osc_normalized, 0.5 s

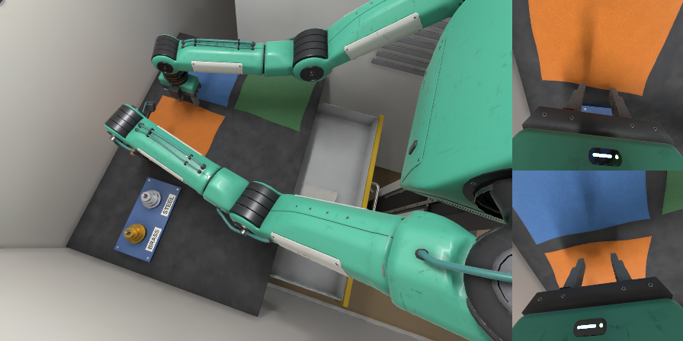R 706 -64 878, 0 0 -100, -100 -2 0, 50. L 701 148 877, -1 -1 -100, -100 -1 1, 46. Base. Camera 321 297 1606, 10 -28 -96, -93 -36 0

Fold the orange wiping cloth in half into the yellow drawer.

[0.024, -0.001, -0.217, -0.001, 0.006, -0.029, 0.10, 0.047, -0.007, -0.218, 0.000, -0.007, -0.028, 0.08, 0.000, 0.000, 0.000]
